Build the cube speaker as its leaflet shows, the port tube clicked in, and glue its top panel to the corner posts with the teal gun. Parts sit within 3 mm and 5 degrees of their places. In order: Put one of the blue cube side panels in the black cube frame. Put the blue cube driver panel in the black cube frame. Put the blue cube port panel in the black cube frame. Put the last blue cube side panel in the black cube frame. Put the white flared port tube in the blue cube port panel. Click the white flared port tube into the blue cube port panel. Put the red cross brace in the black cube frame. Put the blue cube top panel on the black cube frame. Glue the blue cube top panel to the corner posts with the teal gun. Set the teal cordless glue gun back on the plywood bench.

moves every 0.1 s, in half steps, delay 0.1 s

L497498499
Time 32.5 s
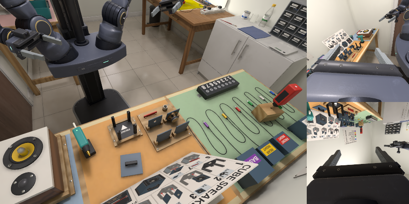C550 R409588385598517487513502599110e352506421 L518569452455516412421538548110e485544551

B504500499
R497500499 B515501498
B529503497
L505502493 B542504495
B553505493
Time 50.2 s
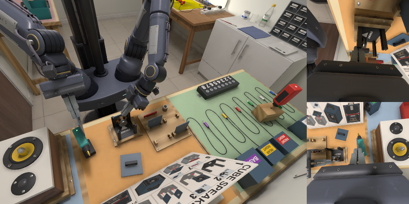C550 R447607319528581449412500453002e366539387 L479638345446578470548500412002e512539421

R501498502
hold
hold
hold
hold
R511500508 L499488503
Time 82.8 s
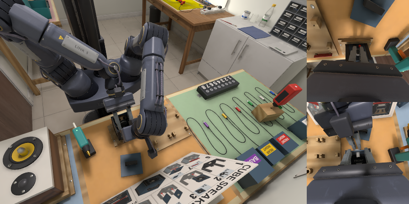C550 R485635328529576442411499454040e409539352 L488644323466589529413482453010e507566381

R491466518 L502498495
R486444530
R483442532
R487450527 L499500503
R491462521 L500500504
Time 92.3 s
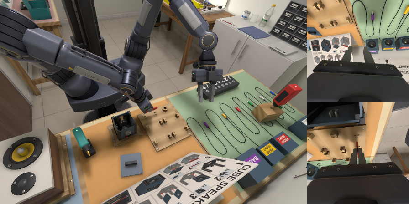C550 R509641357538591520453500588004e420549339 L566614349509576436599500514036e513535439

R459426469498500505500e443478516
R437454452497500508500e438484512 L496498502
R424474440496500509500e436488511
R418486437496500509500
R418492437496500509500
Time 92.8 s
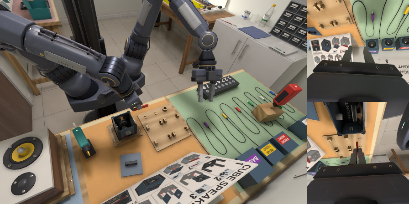C550 R495627346533593517453500589004e405544344 L565614349509576436599500514036e513535439

R422498441496500509500
R437510454497500508500
R464524474
R486526491
R497514499498500501500
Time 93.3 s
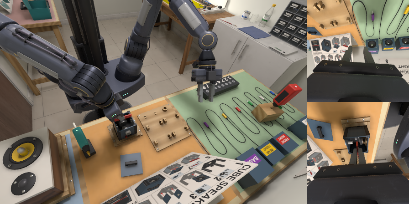C550 R480629335528595515453499588004e395542347 L565614349509576436599500514036e513535439

hold
hold
hold
R498504501
R499510503
R502512504502498499500
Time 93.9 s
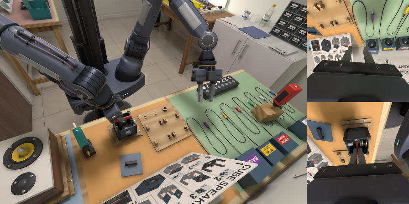C550 R480631334527595515453500588004e395543346 L565614349509576436599500514036e513535439

R504510503503498496500
R501506502504500491500
R498506501507500487500
R498508501507500487500 L498498501
R496512500504500491500
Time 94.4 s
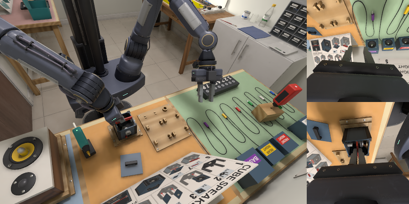C550 R480633335532593518453499588004e394544345 L565614349509576436599500514036e513535439

R498514501502500495500
R498514501503500496500
R500510500
R501502497
hold
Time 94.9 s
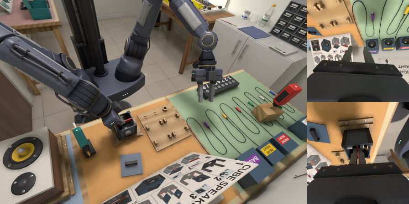C550 R480637334537591521453499588004e393545343 L565614349509576436599500514036e513535439

R498500501
R497502506
R495502507
hold
hold
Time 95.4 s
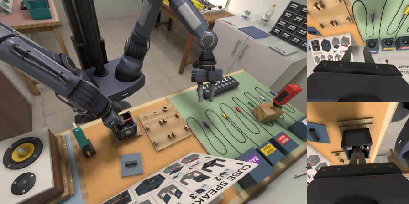C550 R480637335537591521453499588004e393545343 L565614349509576436599500514036e513535439

R500502500
R500506500
R500508500
R500508500
R498506501
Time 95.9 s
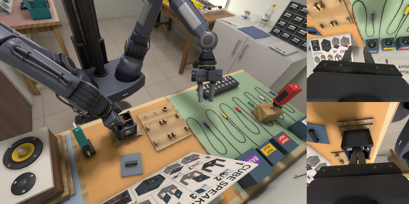C550 R480638335537591521453499588004e394545342 L565614349509576436599500514036e513535439

R498502501
hold
hold
R498500501498500501511
hold
hold
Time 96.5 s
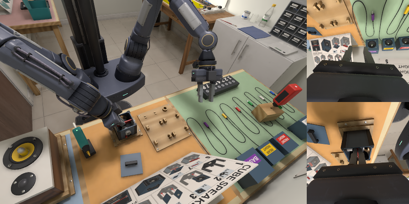C550 R480639335537591521453499588004e394546342 L565614349509576436599500514036e513535439

hold
hold
hold
R498490501
R498476501e489498506
R503460492502504499500
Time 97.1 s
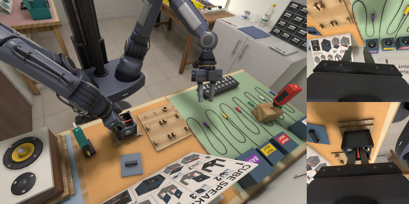C550 R480638335537591520453499588015e394545342 L565614349509576436599500514036e513535439

R509448475501508497500
R519460450501512497500
R529490426501518497500
R534514410501522497500
R536522405500524496500
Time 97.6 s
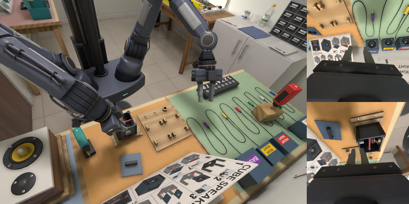C550 R485631322540590517463499593015e394546341 L565614349509576436599500514036e513535439

R536524405500524496500e531536452
R535526407500524496500e531540452
R527530427498518496500
R515538456498512496500
R506534481
